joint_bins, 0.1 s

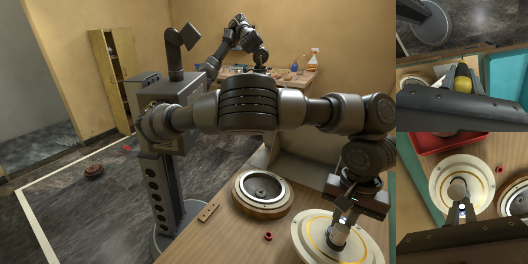R joints 119 28 -131 72 -73 31 60, 622 -363 184, 0 -1 -100, -93 36 0, 14. L joints 149 37 -123 132 -64 38 136, 382 254 286, -1 0 -100, 71 71 0, 29. Torso joints 690. Base. Camera 411 -755 634, -31 82 -48, 95 31 -7

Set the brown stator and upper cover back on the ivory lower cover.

130 131 137 147 126 123 144 0 128 128 128 128 128 128 128 0 128 128 128 128
